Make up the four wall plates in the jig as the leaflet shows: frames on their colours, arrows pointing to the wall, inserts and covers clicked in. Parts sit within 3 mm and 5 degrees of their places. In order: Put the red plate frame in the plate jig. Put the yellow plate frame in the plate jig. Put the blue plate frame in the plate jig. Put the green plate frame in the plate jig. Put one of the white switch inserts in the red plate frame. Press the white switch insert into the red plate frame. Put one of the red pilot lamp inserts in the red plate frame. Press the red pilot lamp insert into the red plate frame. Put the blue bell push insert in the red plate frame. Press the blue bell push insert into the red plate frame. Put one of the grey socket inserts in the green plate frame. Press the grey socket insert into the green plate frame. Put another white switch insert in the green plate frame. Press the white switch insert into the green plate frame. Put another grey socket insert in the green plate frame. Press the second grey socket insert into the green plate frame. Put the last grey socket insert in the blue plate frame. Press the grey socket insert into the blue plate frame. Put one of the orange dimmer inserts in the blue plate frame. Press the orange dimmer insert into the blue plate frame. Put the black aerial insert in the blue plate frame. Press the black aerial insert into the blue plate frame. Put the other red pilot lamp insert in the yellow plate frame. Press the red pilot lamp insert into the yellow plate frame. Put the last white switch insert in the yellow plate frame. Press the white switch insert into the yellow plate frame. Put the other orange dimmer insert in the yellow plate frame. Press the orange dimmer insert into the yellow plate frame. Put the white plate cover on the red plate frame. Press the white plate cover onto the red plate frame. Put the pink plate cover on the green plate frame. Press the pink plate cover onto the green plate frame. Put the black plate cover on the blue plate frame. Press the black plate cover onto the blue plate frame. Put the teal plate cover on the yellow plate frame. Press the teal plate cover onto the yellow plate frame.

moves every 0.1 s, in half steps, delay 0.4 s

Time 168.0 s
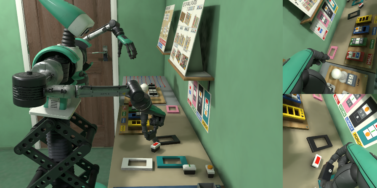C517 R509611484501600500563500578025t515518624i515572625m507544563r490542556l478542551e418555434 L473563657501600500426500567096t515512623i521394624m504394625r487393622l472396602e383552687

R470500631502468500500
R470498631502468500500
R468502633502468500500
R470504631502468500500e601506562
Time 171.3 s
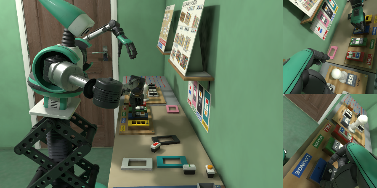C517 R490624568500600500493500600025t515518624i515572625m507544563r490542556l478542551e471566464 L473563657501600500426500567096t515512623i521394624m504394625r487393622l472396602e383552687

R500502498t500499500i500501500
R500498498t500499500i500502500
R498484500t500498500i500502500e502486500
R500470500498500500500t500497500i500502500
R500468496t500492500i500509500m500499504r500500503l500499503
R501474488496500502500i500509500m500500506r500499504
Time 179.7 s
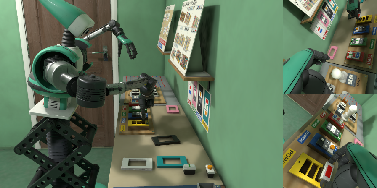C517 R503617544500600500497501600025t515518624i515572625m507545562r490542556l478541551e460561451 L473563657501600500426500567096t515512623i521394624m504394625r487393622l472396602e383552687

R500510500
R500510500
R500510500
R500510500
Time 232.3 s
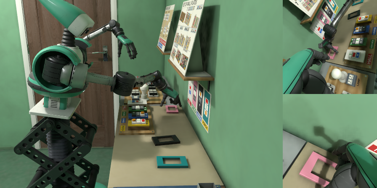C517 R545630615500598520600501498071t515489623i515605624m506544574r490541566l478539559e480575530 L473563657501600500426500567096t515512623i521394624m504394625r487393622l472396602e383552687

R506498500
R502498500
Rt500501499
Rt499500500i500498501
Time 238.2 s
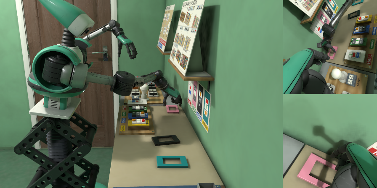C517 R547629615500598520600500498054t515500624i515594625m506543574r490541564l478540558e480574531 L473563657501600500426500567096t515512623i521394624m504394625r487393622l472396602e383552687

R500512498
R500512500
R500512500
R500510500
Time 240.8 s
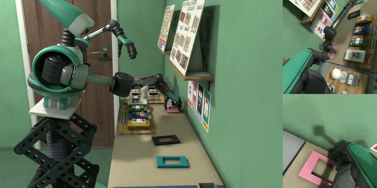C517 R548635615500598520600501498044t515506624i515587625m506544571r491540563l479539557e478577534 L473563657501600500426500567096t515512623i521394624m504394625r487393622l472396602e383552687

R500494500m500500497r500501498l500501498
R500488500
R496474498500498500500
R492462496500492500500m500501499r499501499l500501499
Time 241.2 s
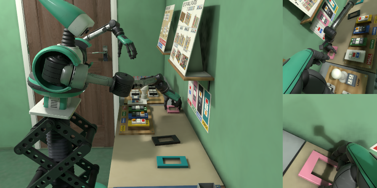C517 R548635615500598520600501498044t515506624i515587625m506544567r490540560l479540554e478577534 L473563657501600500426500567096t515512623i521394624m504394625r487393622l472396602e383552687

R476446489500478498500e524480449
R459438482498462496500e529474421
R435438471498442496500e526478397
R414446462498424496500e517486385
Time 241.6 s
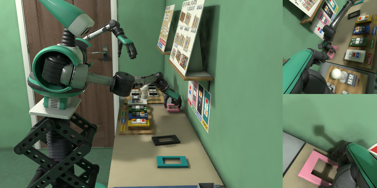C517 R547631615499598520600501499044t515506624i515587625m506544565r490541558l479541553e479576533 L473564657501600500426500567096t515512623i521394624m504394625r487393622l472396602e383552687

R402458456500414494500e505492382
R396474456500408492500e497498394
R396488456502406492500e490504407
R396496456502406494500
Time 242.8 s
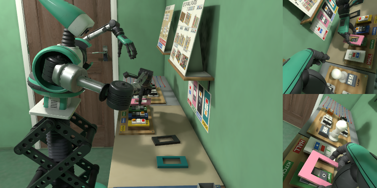C517 R498616594488599511506490599045t515506624i515587625m506545564r490541557l478541552e480575485 L473563657501600500426500567096t515512623i521394624m504394625r487393622l472396602e383552687

hold
hold
hold
R500502498500502500500t501509500r500501500
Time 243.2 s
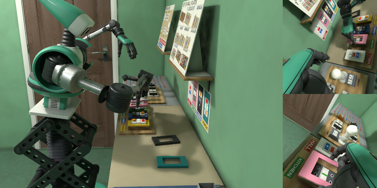C517 R494619593487599510495490599045t515506624i515587625m506545564r490541557l478541552e479577484 L473563657501600500426500567096t515512623i521394624m504394625r487393622l472396602e383552687

R500506496502504498500
R500510496
R500512498
R500512500
R500510500
R500510500
R500510500
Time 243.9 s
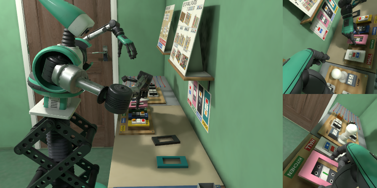C517 R495620592488599511497489599044t515506624i515587625m506545564r490542557l478541552e479578483 L473563657501600500426500567096t515512623i521394624m504394625r487393622l472396602e383552687

R502506504
R504502506498500500500
R504500504496500502500
R504502502494500504500
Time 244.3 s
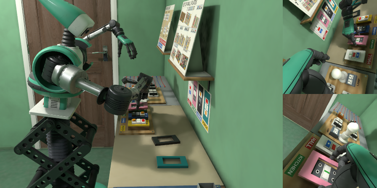C517 R495622592488599511496489599044t515506624i515587625m506545564r490542557l478541552e478579483 L473563657501600500426500567096t515512623i521394624m504394625r487393622l472396602e383552687

R502506502490500508500
R502508504486500509500
R502506502486500509500
R502504502490500506500
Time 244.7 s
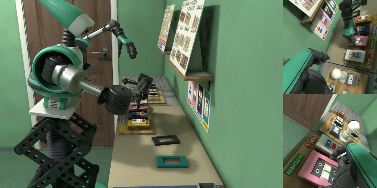C517 R495623593488599509496490599044t515506624i515587625m506545564r490542557l478541552e479579485 L473563657501600500426500567096t515512623i521394624m504394625r487393622l472396602e383552687

R500502500
hold
hold
hold
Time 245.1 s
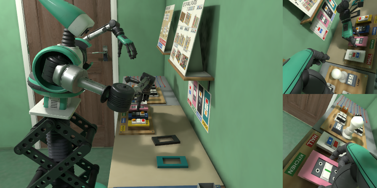C517 R495625593481598501497499600044t515506624i515587625m506545564r490542557l478541552e481578490 L473563657501600500426500567096t515512623i521394624m504394625r487393622l472396602e383552687

R500502500t501506500i500495500e502494500
Rt500501500i500499500
R500502500t500499500i500501500
R500500500t500498500i500501500
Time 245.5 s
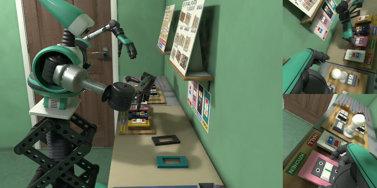C517 R495625593481598499497501600044t515506624i515587625m506545564r490542557l478541552e481578491 L473563657501600500426500567096t515512623i521394624m504394625r487393622l472396602e383552687

R500490500t500498500i500502500
R500480500t500497500i500502500
R500478500500506500500t500494500i500506500m500499502r500500502l500500502
R498482498498516498500t500496500m500499505r500500503l501498503
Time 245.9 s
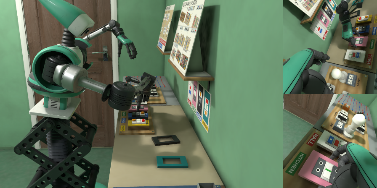C517 R495626593481598499497501600046t516505624i515588625m506545564r490542557l478541552e481577491 L473563657501600500426500567096t515512623i521394624m504394625r487393622l472396602e383552687

R498488498496538494500m500499507r500499504l500499502
R496494498494560490500m500500506r500500504l501498503
R494496500493574486500m500500505l501498503
R494498500491580486500r500500502
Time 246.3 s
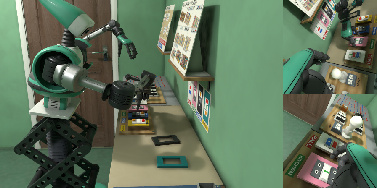C517 R496622593481598499500501600053t516500624i515593625m506544565r490542559l478541553e481576490 L473563657501600500426500567096t515512623i521394624m504394625r487393622l472396602e383552687

R496498502493582486500r500500502l500500502
R498500502493578486500
R500502502495562488500r500499501
R500508502496544492500r500499501l500500501e506504538
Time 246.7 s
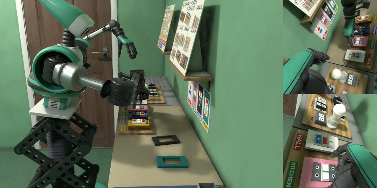C517 R495621593490599501543504590055t515499624i515594625m506543573r490542563l479538557e481571486 L473563657501600500426500567096t515512623i521394624m504394625r487393622l472396602e383552687

R498520500498522496500
R498526500r500499501
R500528500
R498532498498500502500
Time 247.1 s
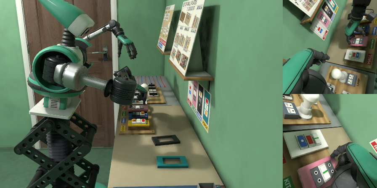C517 R495621593500600500581500559055t515499624i515594625m506543574r490541565l478539559e483572492 L473563657501600500426500567096t515512623i521394624m504394625r487393622l472396602e383552687

R498532498t500501501
Rt501502501
Rt501502501i501500501
hold
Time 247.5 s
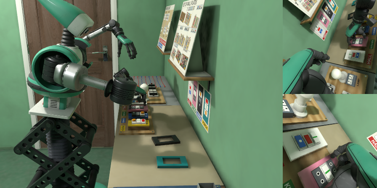C517 R495623594501600500584499554056t515498624i515594625m506543574r490540566l478539559e483573495 L473563657501600500426500567096t515512623i521394624m504394625r487393622l472396602e383551687

Rt502503501
hold
R500528496i502500500
R500512496t501505501i501496501
R500494496t501512501i501490501m500500497r500501498l501501498
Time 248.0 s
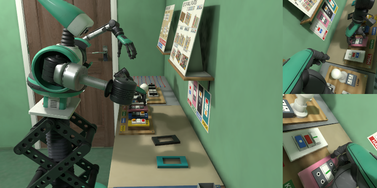C517 R495623594501600500584500554055t514498624i514594626m506543574r490540566l478539559e483573495 L473563657501600500426500567096t515512623i521394624m504394625r487393622l472396602e382551687

R500486494t501518500i501482501r500500497
R502482490500496498500t501518500i501481501m500500497r500500497l501501497
R509480470500486498500t500490499i500510499m500500503r500500502l500500502
R520476447500476500500i499516498r500500502l500500502e487472429
R536480417500464500500i499514498r500500502
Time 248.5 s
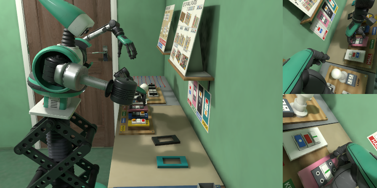C517 R495623593500600499584501554045t515506625i515589626m506543572r490540565l479539558e483573495 L473564657501600500426500567096t515512623i521394624m504394625r487393622l472396602e383552687

R545486394500454500500r500500501l500500501
R549496376500446500500i500501500
R554498370500442500500
R556500370502442500500
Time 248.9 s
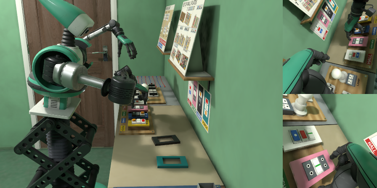C517 R498618585501600499577500564050t515502625i515592626m506543574r490540565l479539559e482570487 L473563657501600500426501567096t515512623i521394624m504394625r487393622l472396602e383552687

R555502374502444500500
R556506372500442500500
R556510370498440502500
R553522376500442502500e494508496
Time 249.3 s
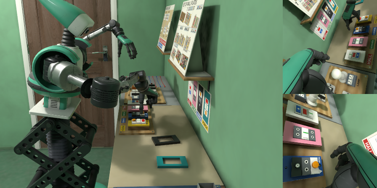C517 R509617560501600499547501588055t515499624i515594625m506543575r490540566l479539560e470564462 L473563657501600500426501567096t515512623i521394624m504394625r487393622l472396602e382551687

R549536386500448502500
R538546410498458500500
R527546435498468500500
R516536465498480502500
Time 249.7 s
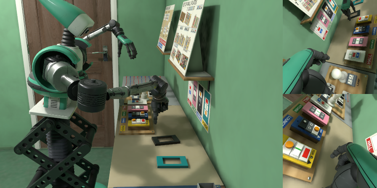C517 R520619533500600500508500600055t515499624i515594625m506543575r490540566l479539560e460564452 L473563657501600500426501567096t515512623i521394624m504394625r487393622l472396602e382551687

R509522484
R502510496498496500500
R500504500
hold
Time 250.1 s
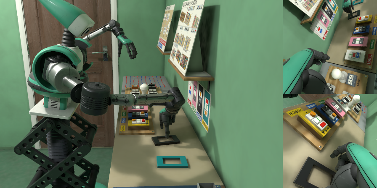C517 R527627515499600501480499598055t515499624i515594625m506543575r490540566l479539560e462568454 L473563657501600500426500567096t515512623i521394624m504394625r487393622l472396602e383552687

hold
hold
R500504500
R502508502500502500500
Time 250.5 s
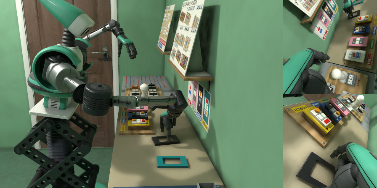C517 R528629514499600500478500597055t515499624i515594625m506543575r490540566l479539560e464569456 L473563657501600500426500567096t515512623i521394624m504394625r487393622l472396602e383552687

R502510502
R500510500
R498512500
R498512500
R500510500
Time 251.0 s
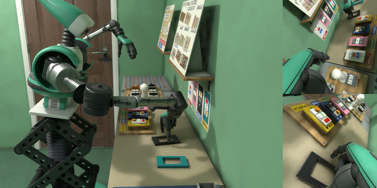C517 R528631514499600500479500598055t515499624i515594625m506543575r490540566l479539560e464569456 L473563657501600500426500567096t515512623i521394624m504394625r487393622l472396602e383552687

R500510500
R500512500
R500512500
R500512500
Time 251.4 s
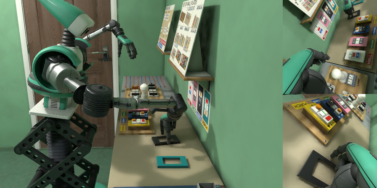C517 R528633514499600500479500598055t515499624i515594625m506543575r490540566l479539560e464570457 L473563657501600500426500567096t515512623i521394624m504394625r487393622l472396602e383552687

R500500500
Rt499501500
hold
hold
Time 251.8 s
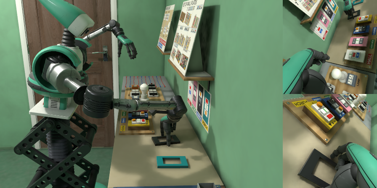C517 R528635514499600500479500598055t516499624i515594625m506543575r490540566l479539560e464571457 L473563657501600500426500567096t515512623i521394624m504394625r487393622l472396602e383552687

hold
Rt499501500
Rt499504500i500497500
Rt500506500i500494500
Rt500506500
Rt500506500i500494500
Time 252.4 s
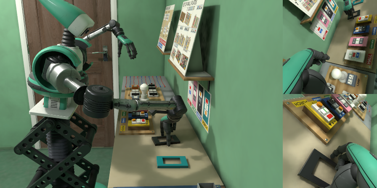C517 R528635514499600499479500598055t515499624i515594625m506543575r490540566l479539560e464571457 L473563657501600500426500567096t515512623i521394624m504394625r487393622l472396602e383552687

Rt500506500i500494500
Rt500506500i500494500
Rt500503500i500497500
Rt501507500i501493500m500500498r500500498l500500498
Rt501508500i501492500m500500497r500500497l501500497
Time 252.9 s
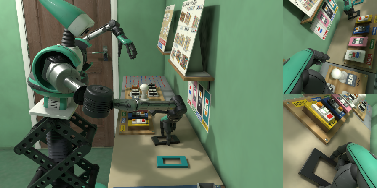C517 R528635514499600500479500598046t515505624i515588625m506543575r490540566l479539560e464571457 L473563657501600500426500567096t515512623i521394624m504394625r487393622l472396602e383552687

Rt501509500i501491500m500500497r500500497
Rt500509500m500500497r500500497l501501497
Rm500500497r500500497
hold
R500500498m500500497r500500497l500500498
R500494500
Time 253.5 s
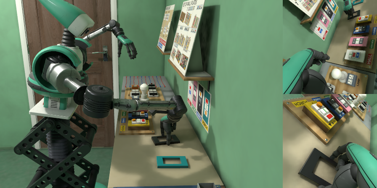C517 R528635515499600500479500598044t515506624i515587625m506543571r490540563l479539557e464571457 L473563657501600500426500567096t515512623i521394624m504394625r487393622l472396602e383552687

R498486500i500491500m500500497r500501498l500501498
R496472506500500498500
R489460516502502498500
R476446539502504498500m500501498r500501499
R461438562504506498500
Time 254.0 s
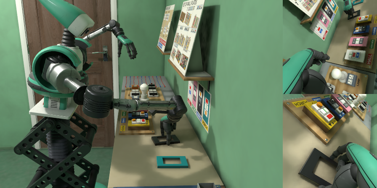C517 R528635514499600500479500598044t515506624i515587625m506544567r490540559l479540554e464571457 L473563657501600500426500567096t515512623i521394624m504394625r487393622l472396602e383552687

R444438590506508498500
R429446609508510496500e494482492
R421456623508510496500e502486498
R418470627510510496500e512494509
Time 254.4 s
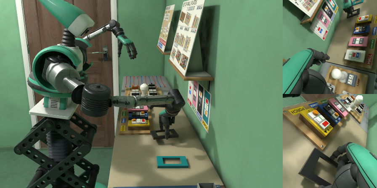C517 R526627518500600500480500598044t515506624i515586625m506544565r490541558l479541553e462569455 L473563657501600500426500567096t515512623i521394624m504394625r487393622l472396602e383552687

R423490621510510496500e519504519
R431504609508510496500e525506525
R444514586506508496500
R459520562506506496500
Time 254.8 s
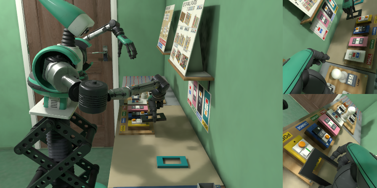C517 R512616540503600504487496599044t515506624i515586625m506545564r490542558l479541552e461566453 L473563657501600500426500567096t515512623i521394624m504394625r487393622l472396602e383552687

R479516533504504498500
R491510514
hold
R498502500
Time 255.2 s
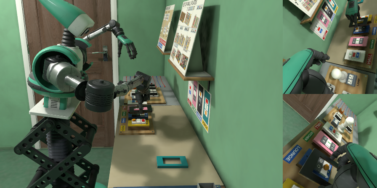C517 R498616563506599509493491599044t515506624i515586625m506545564r490542558l479541552e466567458 L473564657501600500426500567096t515512623i521394624m504394625r487393622l472396602e383552687

hold
R500500500
hold
R500504500
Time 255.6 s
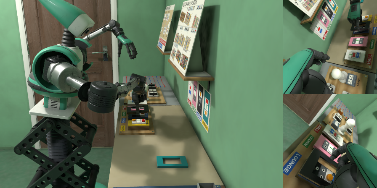C517 R495618567507599511495490599044t515506624i515586625m506545564r490542558l479541552e467568460 L473563657501600500426500567096t515512623i521394624m504394625r487393622l472396602e383552687

R500508498
R500508498
R500508500
R500508500
R500508500
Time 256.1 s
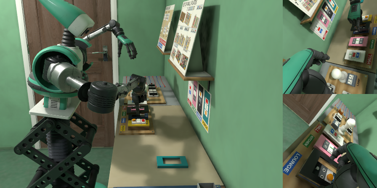C517 R495619567508599511495490599044t515506624i515586625m506545564r490542558l479541552e467568460 L473563657501600500426500567096t515512623i521394624m504394625r487393622l472396602e383552687

R500508500
R500510500
R500510500
R500508500
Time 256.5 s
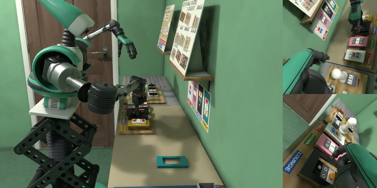C517 R495621567507599511495490599044t515506624i515586625m506545564r490542558l479541552e467569460 L473563657501600500426500567096t515512623i521394624m504394625r487393622l472396602e383552687

R504504502
R506500504
R504500504498500500500
R502502504494500502500
